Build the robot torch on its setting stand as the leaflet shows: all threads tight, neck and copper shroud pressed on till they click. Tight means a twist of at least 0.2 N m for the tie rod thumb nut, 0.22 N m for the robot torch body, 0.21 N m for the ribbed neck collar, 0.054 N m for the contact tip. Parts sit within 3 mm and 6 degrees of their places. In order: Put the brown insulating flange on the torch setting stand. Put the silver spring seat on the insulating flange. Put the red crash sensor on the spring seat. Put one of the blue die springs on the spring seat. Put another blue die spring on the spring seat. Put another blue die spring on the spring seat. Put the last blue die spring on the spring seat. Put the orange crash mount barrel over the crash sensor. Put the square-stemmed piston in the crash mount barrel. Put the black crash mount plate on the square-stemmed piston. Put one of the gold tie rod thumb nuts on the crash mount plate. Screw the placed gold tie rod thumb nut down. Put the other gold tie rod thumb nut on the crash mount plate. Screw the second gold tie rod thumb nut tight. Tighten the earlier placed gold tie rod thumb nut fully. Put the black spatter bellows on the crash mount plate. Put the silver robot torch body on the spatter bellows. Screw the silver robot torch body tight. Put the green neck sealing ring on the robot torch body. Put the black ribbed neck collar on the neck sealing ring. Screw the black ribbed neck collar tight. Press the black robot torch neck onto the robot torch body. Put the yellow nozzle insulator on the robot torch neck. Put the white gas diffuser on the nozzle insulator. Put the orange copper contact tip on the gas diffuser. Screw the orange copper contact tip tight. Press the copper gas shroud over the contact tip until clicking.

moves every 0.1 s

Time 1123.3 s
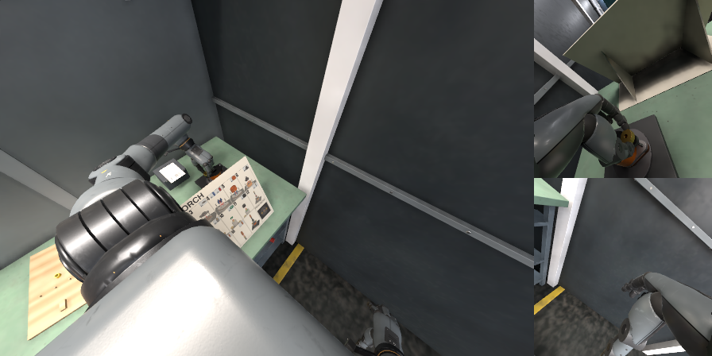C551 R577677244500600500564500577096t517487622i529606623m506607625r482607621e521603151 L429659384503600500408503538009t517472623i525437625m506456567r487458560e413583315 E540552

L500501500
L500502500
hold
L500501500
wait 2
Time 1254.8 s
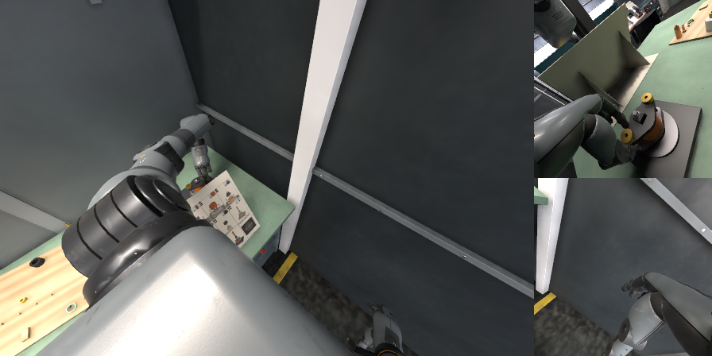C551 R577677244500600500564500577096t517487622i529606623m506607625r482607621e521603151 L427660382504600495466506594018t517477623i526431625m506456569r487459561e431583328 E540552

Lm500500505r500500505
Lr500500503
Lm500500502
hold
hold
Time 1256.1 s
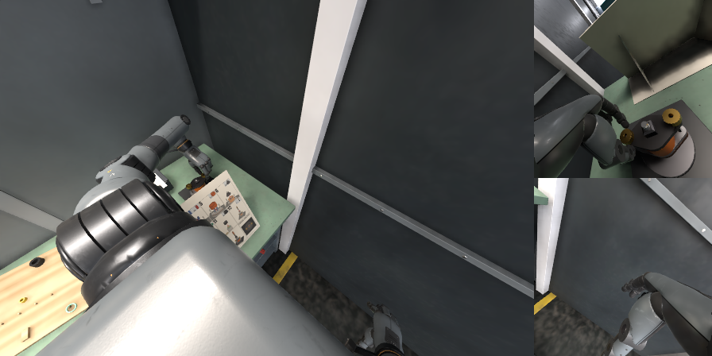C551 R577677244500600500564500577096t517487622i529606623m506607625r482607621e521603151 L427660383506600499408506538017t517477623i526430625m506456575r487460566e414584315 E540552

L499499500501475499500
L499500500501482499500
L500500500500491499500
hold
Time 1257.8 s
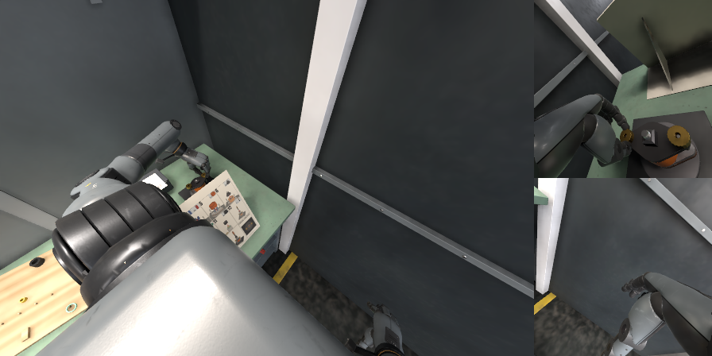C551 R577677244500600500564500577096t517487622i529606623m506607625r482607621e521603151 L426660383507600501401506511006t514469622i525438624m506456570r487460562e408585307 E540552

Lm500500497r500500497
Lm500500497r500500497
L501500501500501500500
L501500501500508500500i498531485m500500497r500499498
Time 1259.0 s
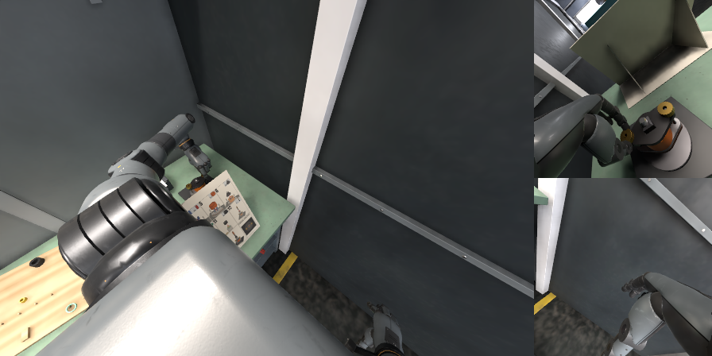C551 R577677244500600500564500577096t517487622i529606623m506607625r482607621e521603151 L427660383507600498422506562006t515469623i525438624m506455563r487458557e420584321 E540552

L501500500500519501500
L501500499499519500500
L501500499499519500500t508470487r500499500
L501500500500519500500
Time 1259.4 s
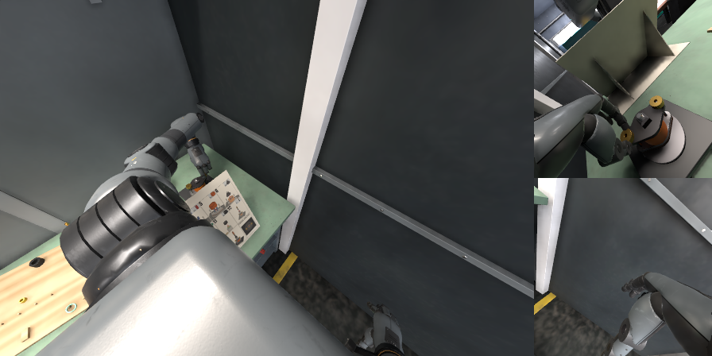C551 R577677244500600500564500577096t517487622i529606623m506607625r482607621e521603151 L427660382506600496443507582006t516469623i525438624m506455563r486458557e427583326 E540552

L501500499500519501500
L501500499500519501500
L501500499500517500500
L501500499500511500500
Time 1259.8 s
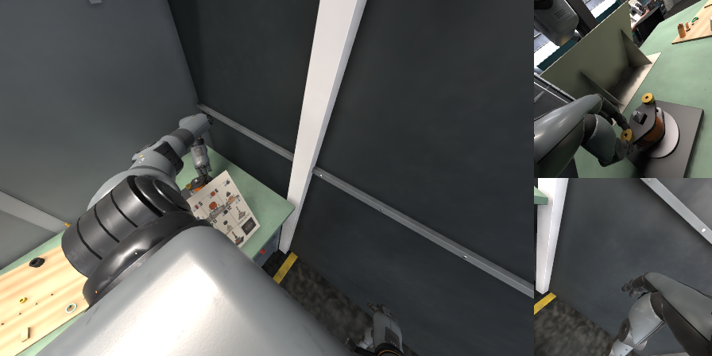C551 R577677244500600500564500577096t517487622i529606623m506607625r482607621e521603151 L427660382504600495466506594007t517470623i525438624m506455563r486457557e431583328 E540552

hold
hold
hold
L500500500t504479493i498521491
Lt501495499i499505499
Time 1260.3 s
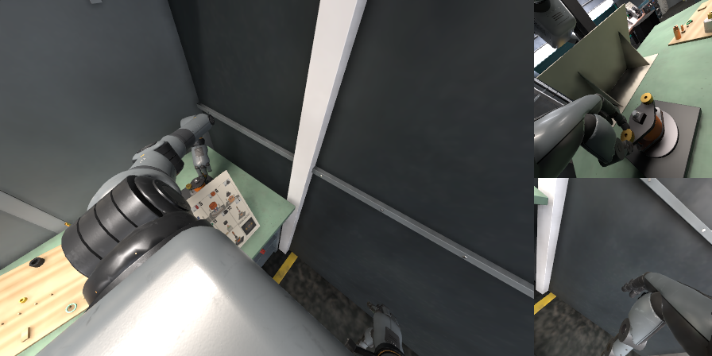C551 R577677244500600500564500577096t517487622i529606623m506607625r482607621e521603151 L427660382504600495467506594007t516470623i525438624m506455563r486457557e431583328 E540552

Lt500501500i500499500
Lt500501500i500499500
Lt500501500i500498500
Lt500502500i500498500
Lt500505500i500495500m500501503r500501502
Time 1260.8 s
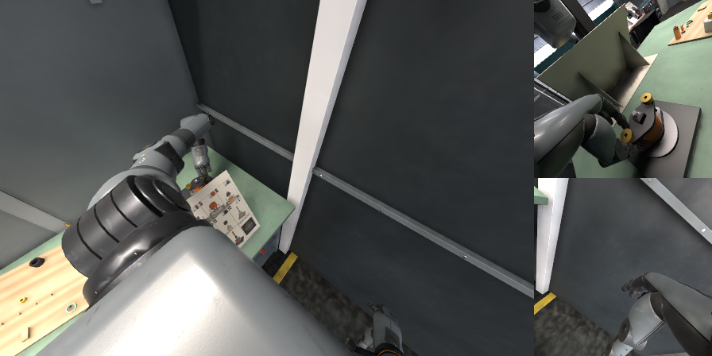C551 R577677244500600500564500577096t517487622i529606623m506607625r482607621e521603151 L427660382504600495467506594012t516473623i525435625m506455563r486457557e431583329 E540552

Lm500501507r500501505
Lm500502507r500501505
Lt501501500m500500506r500501506
Lt501500500m500499505r500501505
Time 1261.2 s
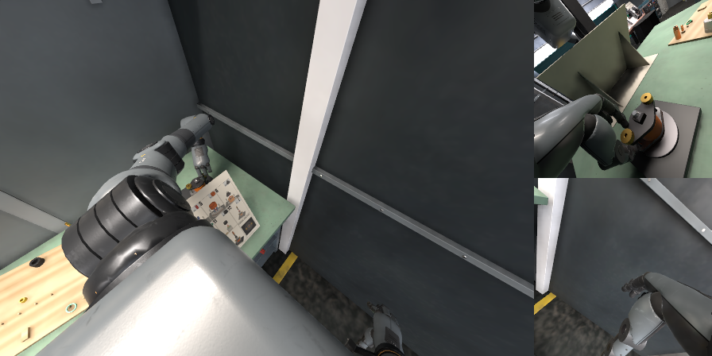C551 R577677244500600500564500577096t517487622i529606623m506607625r482607621e521603151 L427660382504600495467506594017t516477623i526431625m506457571r487459563e431583329 E540552

hold
Lm500500502
Lr500500501
hold
L500500500500497500500
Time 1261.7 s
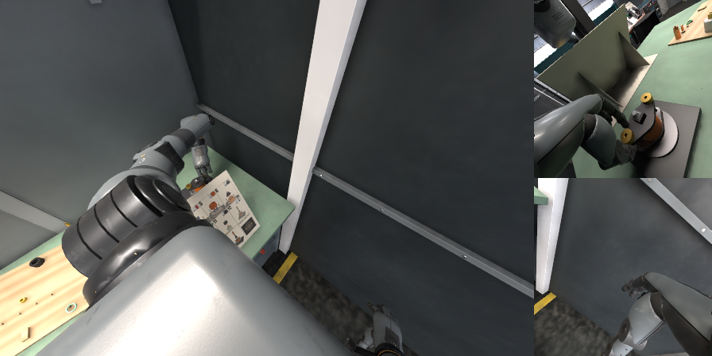C551 R577677244500600500564500577096t517487622i529606623m506607625r482607621e521603151 L427660382504600495467506594017t517477623i526430625m506456575r487459566e431583329 E540552

L500500500500487500500
L499500500500476500500
L499500500500469500500
L499500500500465500500e474500482
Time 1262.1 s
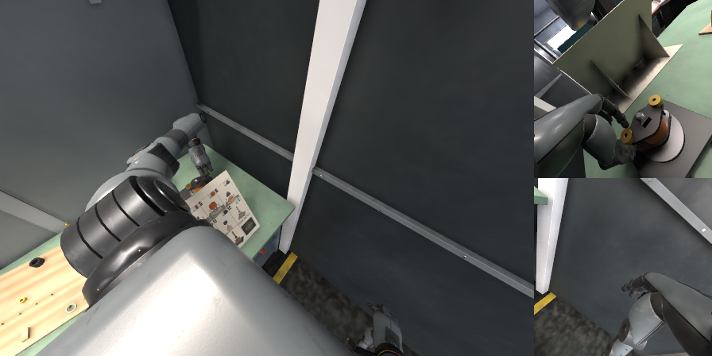C551 R577677244500600500564500577096t517487622i529606623m506607625r482607621e521603151 L427660383505600496439506579017t517477623i526430625m506456575r487459566e427584326 E540552

L498500500500463500500
L498499500501463499500
L499499500501466499500
L499499500501470499500
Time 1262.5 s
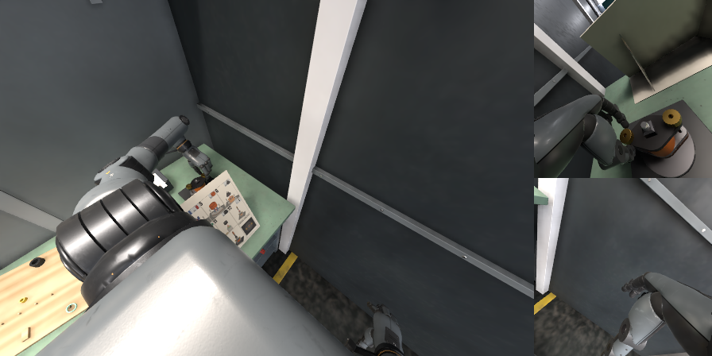C551 R577677244500600500564500577096t517487622i529606623m506607625r482607621e521603151 L427660383506600499407506536017t517477623i526430625m506456575r487459566e414585314 E540552

L500500500501476499500
L500500500500484499500
L500500500500493500500
hold
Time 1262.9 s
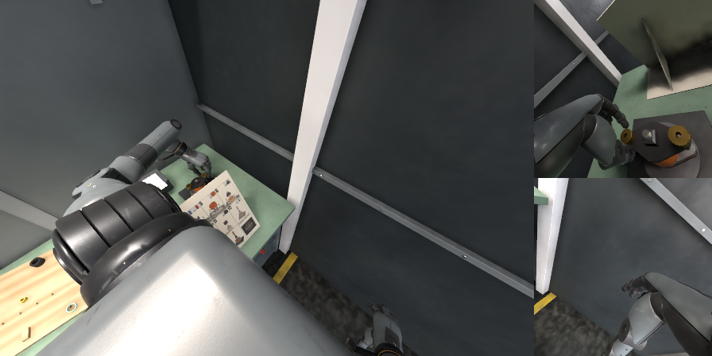C551 R577677244500600500564500577096t517487622i529606623m506607625r482607621e521603151 L427660383506600501401506512017t517477623i526430625m506456575r487459566e408585307 E540552

hold
hold
Lt500497500i500504500
Lt500496500i500505500
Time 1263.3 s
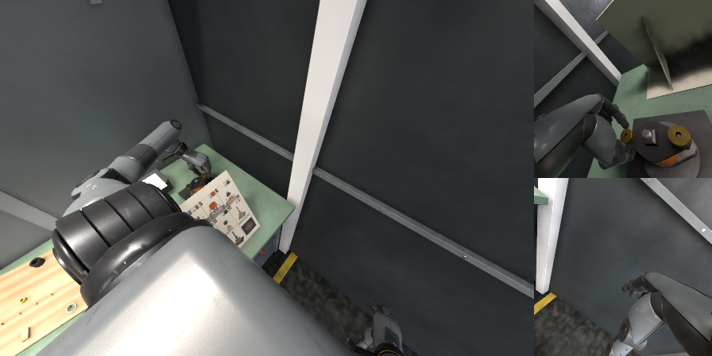C551 R577677244500600500564500577096t517487622i529606623m506607625r482607621e521603151 L426660383506600501401506512015t517476623i525433625m506456575r487459566e408585307 E540552

hold
Lt500497500i500505500
Lt500497500i500501500
Lt500499500i500502499
Lt501487497i499515495m500500498r500500498
Lt503474491i498527489m500500497r500500497
Lt503468487i497532484m500500497
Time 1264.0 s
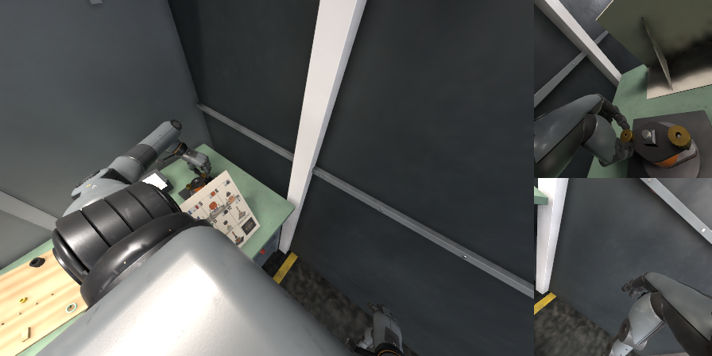C551 R577677244500600500564500577096t517487622i529606623m506607625r482607621e521603151 L427660383506600501401506512008t517471623i525437624m506456573r487459565e408585307 E540552

Lt504469487m500500497r500500497
Lt505469487i497531484m500500497r500500497
Lm500500497r500500497
Lm500500497r500500497
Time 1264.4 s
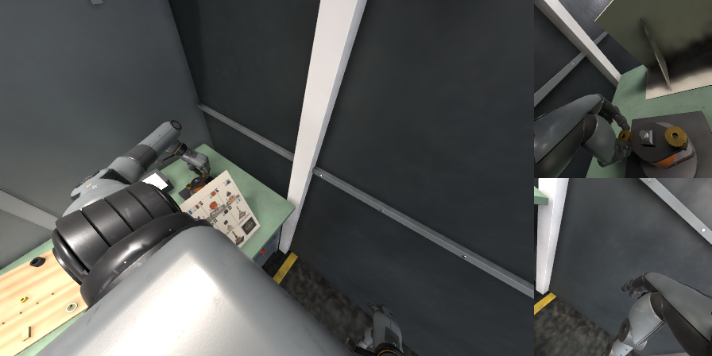C551 R577677244500600500564500577096t517487622i529606623m506607625r482607621e521603151 L426661382506600501401506512005t515469622i525439624m506456569r487459561e408586307 E540552

hold
L501500503501503500500t507470487m500500497r500499497
L501500503501510500500
L502500504500516500500
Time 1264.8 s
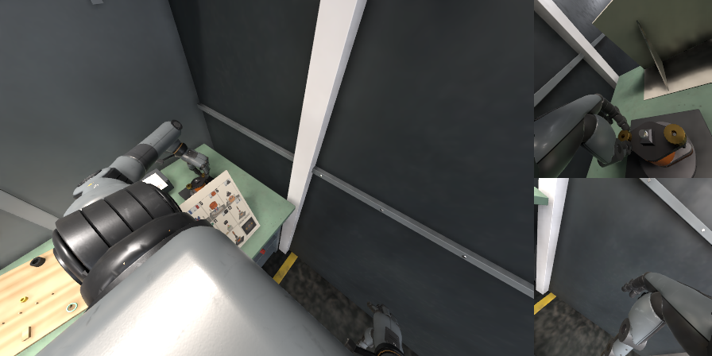C551 R577677244500600500564499577096t517487622i529606623m506607625r482607621e521603152 L426661382506600501402506518005t515469622i525439624m506456566r487458558e409585309 E540552

L503500504500519500500m500499498r500499499
L503500504500519500500
L503500504500519500500
L503500503500519500500
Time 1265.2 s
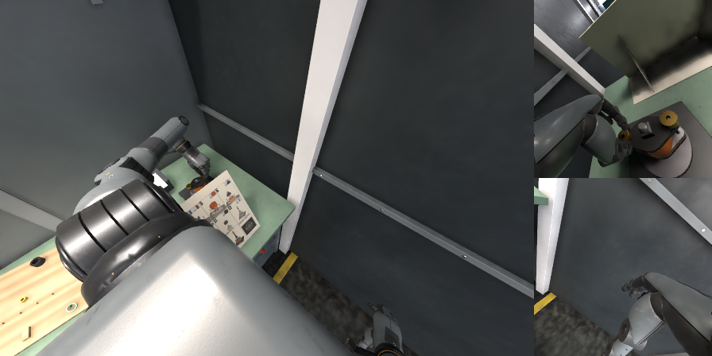C551 R577677244500600500564499577096t517487622i529606623m506607625r482607621e521603151 L426661382506600499411506545005t516469622i525439624m506455564r486458557e416585317 E540552

L504500503501519500500
L504500503501519500500
L504500503500519499500
L504500502500519499500
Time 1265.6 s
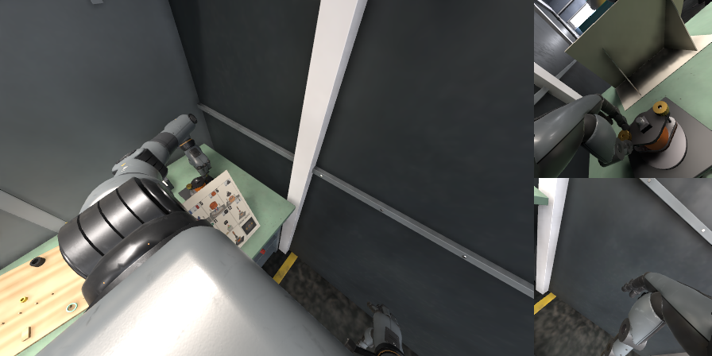C551 R577677244500600500564499577096t517487622i529606623m506607625r482607621e521603151 L426661382506600497427506568005t516469622i525439624m506455564r486458557e423584323 E540552

L505499502500519500500
L505499502500519500500
L505500501500519500500
L505500501500519500500
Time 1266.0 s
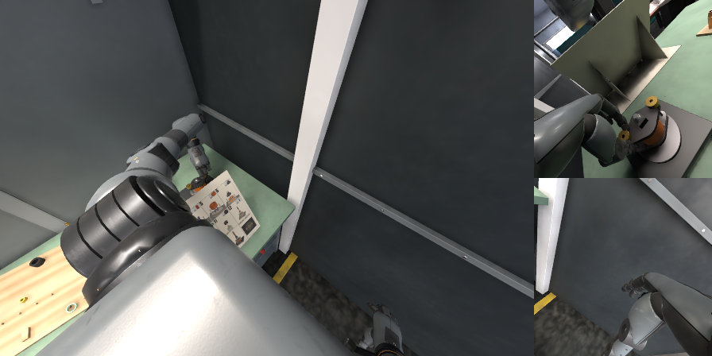C551 R577677244500600500564500577096t517487622i529606623m506607625r482607621e521603151 L426661382504600496448506585005t517469622i525440624m506455564r486458557e429583327 E540552

L506499501500519499500
L506499501500516499500
L505500501
L505500500500503500500
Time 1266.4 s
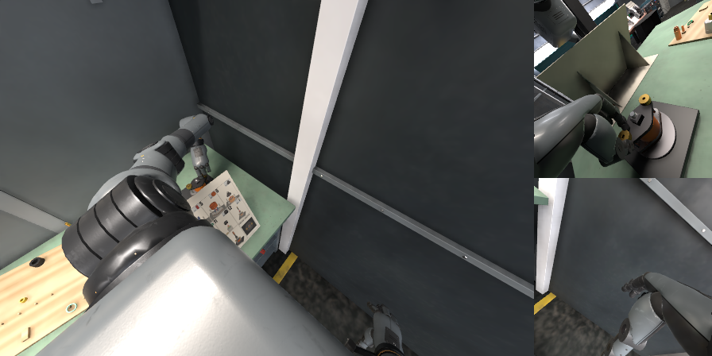C551 R577677244500600500564500577096t517487622i529606623m506607625r482607621e521603151 L426661382504600495466506594005t518469622i525440624m506455564r486458557e432583329 E540552

hold
hold
L501500500500500500500
hold
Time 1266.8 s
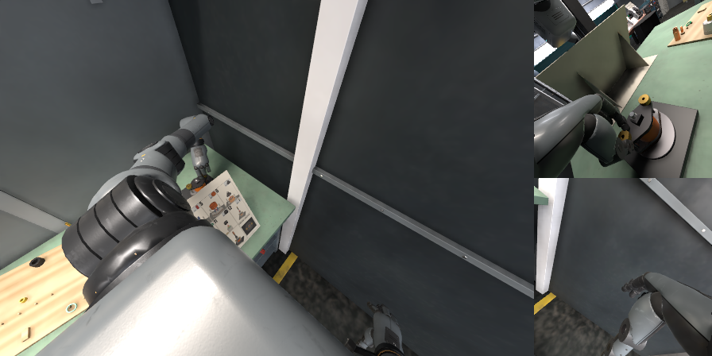C551 R577677244500600500564500577096t517487622i529606623m506607625r482607621e521603151 L426661382503600495466506594004t518469622i525440624m506455564r486458557e432583329 E540552

hold
hold
L501500500500500500500
hold
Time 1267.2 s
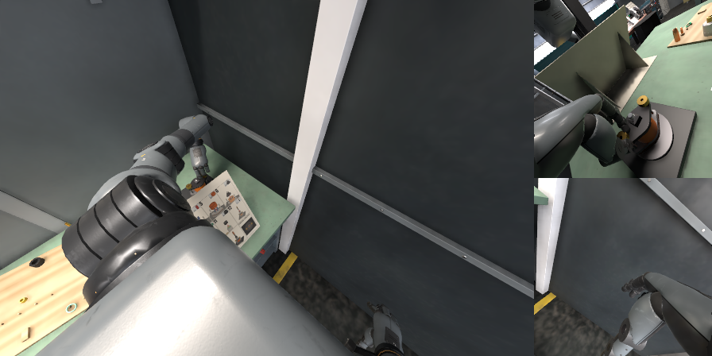C551 R577677244500600500564500577096t517487622i529606623m506607625r482607621e521603151 L424661382501600495466506594000t518465621i524451620m506455564r486458557e432583329 E540552

Lt503470487i498528485
Li499515492
Li499514492
hold
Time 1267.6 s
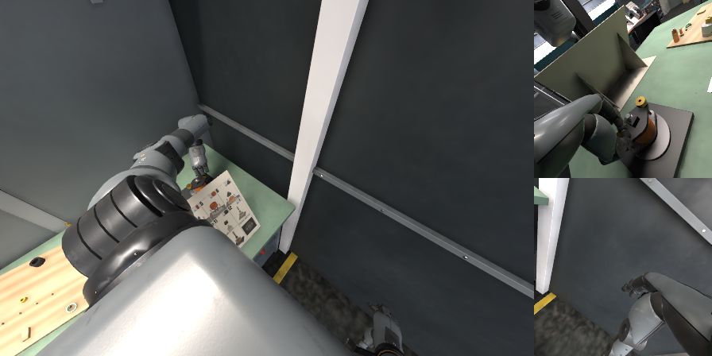C551 R577677244500600500564500577096t517487622i529606623m506607625r482607621e522603151 L424661382502600495466506594000t518464621i523455619m506455564r486458557e432583329 E540552

L508500500t502481491i500507495m500500501r500500501
Lt500498499i501490503m500500506r500501505
Lt498513502i502476506m500501509r500502508
Lt498516502i502473507m500500506r500500506
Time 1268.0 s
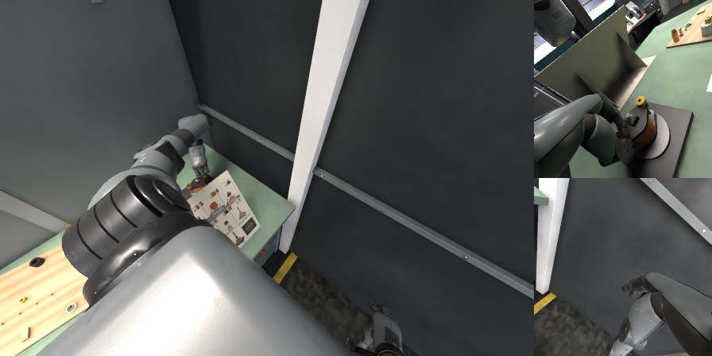C551 R577677244501600500564500577096t517487622i529606623m506607625r482607621e522603151 L425661382502600495466506594003t517470622i524445621m506456571r487459563e432583329 E540552

Lt499513502i503471507m500500505r500501505
L503499499t500506501i501485502m500500503
Lt500501500i500498500
L497500500i500504499m500500501
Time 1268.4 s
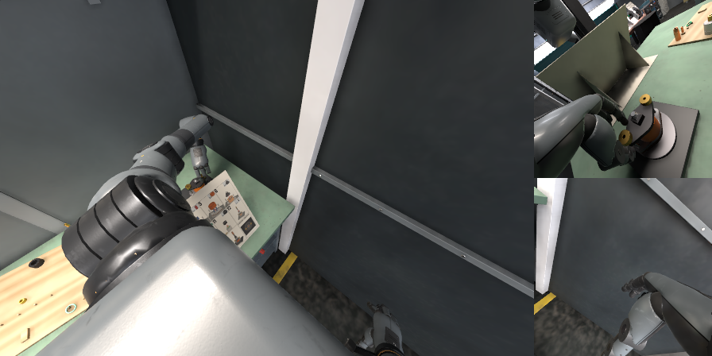C551 R577677244500600500564500577096t517487622i529606623m506607625r482607621e521603151 L425661382503600495466506594022t516479623i526425625m506456574r487460566e431583329 E540552

L497500500t500499500i499506499
R500500500
Lt501499500
hold
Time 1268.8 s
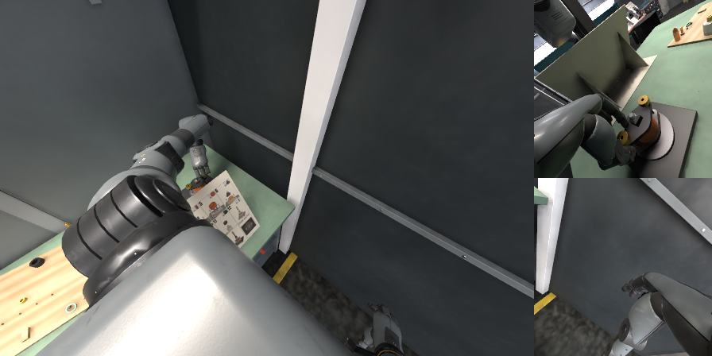C551 R577677244500600500564500577096t517487622i529606623m506607625r482607621e521603151 L425661382503600495466506594019t516478623i526430625m506456575r487460566e431583329 E540552

L501500500500499500500t501498500i500501500
L504500501500492499500
L506500501500482498500
L504500501501472499500
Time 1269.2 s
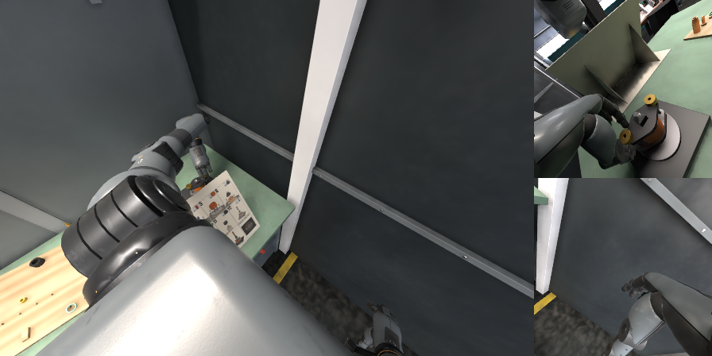C551 R577677244500600500564500577096t517487622i529606623m506607625r482607621e521603151 L427661382505600496449506586017t517476623i526431625m506456575r487460566e430583328 E540552

L501500501501466500500
L499500500500463500500
L498500500500463499500
L498499501501464499500
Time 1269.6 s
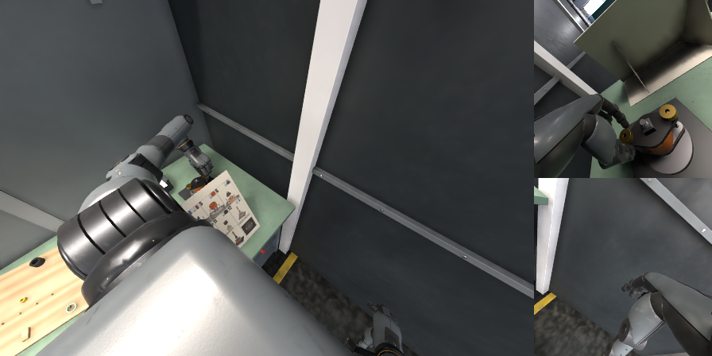C551 R577677244500600500564500577096t517487622i529606623m506607625r482607621e521603151 L427661383506600499412506547017t517476623i526431625m506456575r487460566e419585319 E540552

L499499501501467500500
L499499500500474500500e478501473
L500499499500481499500
L500500500501489499500
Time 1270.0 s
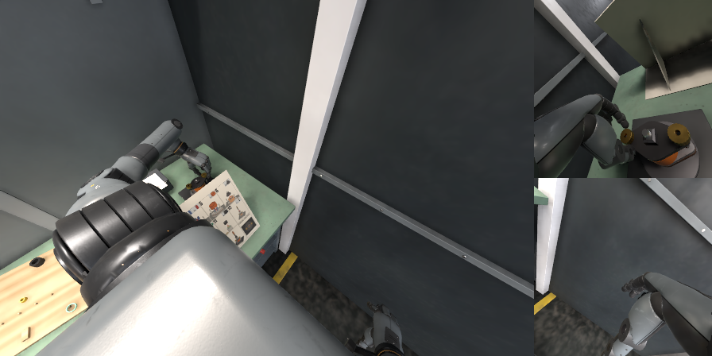C551 R577677244500600500564500577096t517487622i529606623m506607625r482607621e521603151 L427660383506600501401506513017t517476623i526431625m506456575r487460566e409586308 E540552

L500501500
hold
hold
Li500501500
Lt500496500i500504500
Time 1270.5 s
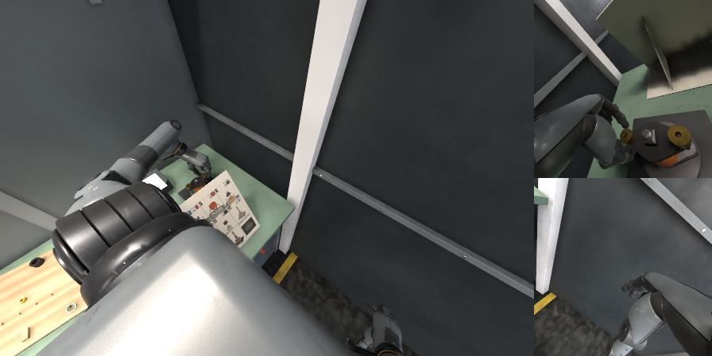C551 R577677244500600500564500577096t517487622i529606623m506607625r482607621e521603151 L426661383507600502401506512016t517476623i526431625m506456575r487460566e408587306 E540552

hold
Lt500496500i500504500
Lt500497500i500504500
Lt500499500i500504500
Lt500492498i499508497m500500499
Lt502479493i499520492m500500497r500500497
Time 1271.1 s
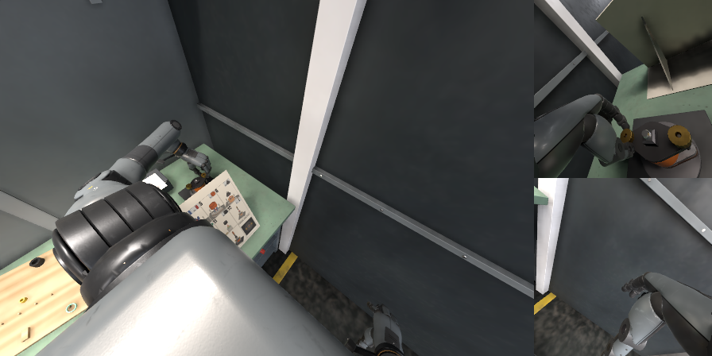C551 R577677244500600500564500577096t517487622i529606623m506607625r482607621e521603151 L427660383507600502401506512010t517472623i525436625m506456575r487460566e408587306 E540552

Lt504468487i498530485
Lt504468487m500500497r500500497
Lt505468487i498531485m500500497r500500497
Lm500500497r500500497
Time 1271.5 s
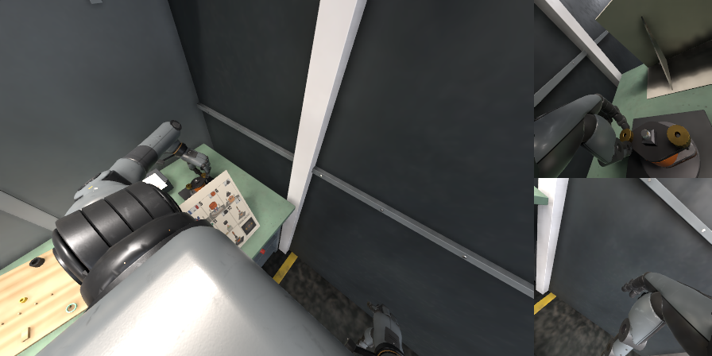C551 R577677244500600500564500577096t517487622i529606623m506607625r482607621e521603151 L426661383506600501401506511006t515469623i525437624m506456570r487460563e409587306 E540552

Lm500500497r500500497
L500499500500501500500
L500500500500507500500m500500497r500499497
L501500500500514500500
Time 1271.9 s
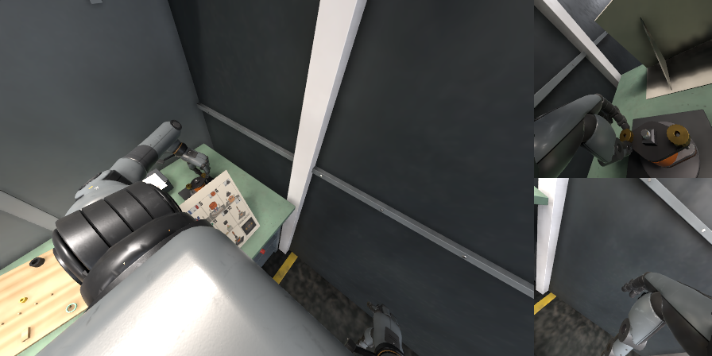C551 R577677244500600500564500577096t517487622i529606623m506607625r482607621e521603151 L427661383507600501401506515007t515470623i525437624m506456567r487460559e409587307 E540552

L501500500500518501500m500500497
L501500500500519500500t507469486r500499499
L501500500499519500500
L501500500499519500500
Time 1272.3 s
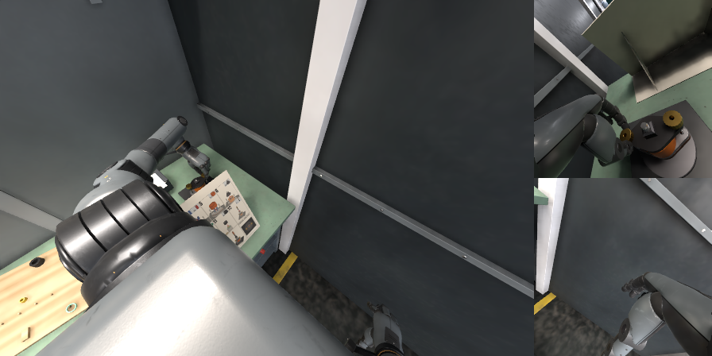C551 R577677244500600500564500577096t517487622i529606623m506607625r482607621e521603151 L427661383507600500409506541007t516470623i525437624m506456564r487458557e415586315 E540552

L501500499500519500500
L501500499500519501500
L501500499500519501500
L501500499500519500500
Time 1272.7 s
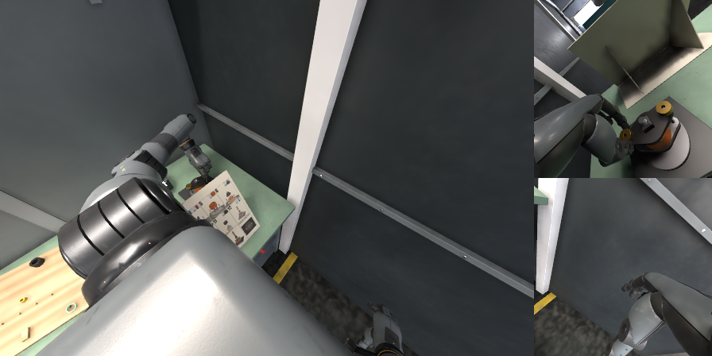C551 R577677244500600500564500577096t517487622i529606623m506607625r482607621e521603151 L426661382506600498424506565006t517469623i525438624m506456564r487458557e422585322 E540552

L503499501500519500500
L504499502500519500500
R502501500 L506499502500519500500
L506499502500518500500
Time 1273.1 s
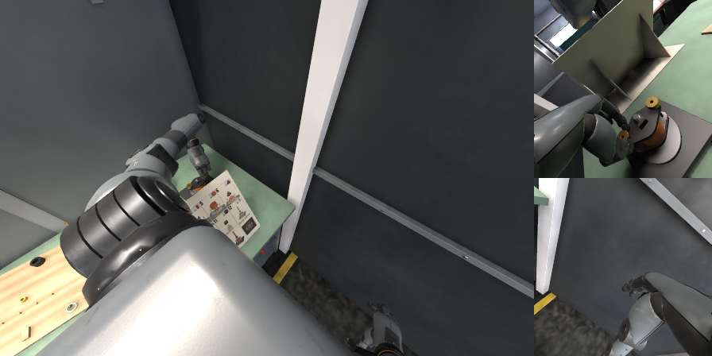C551 R577677244500600500564500577096t517487622i529606623m506607625r482607621e521603151 L426661382505600496445506583005t520469622i525440624m506456564r487458557e429584327 E540552

R501500499 L506499502500512500500
L507499502500505499500t501470487m500499499r500499499
Lt500472488i498522488
L513499503501501499500
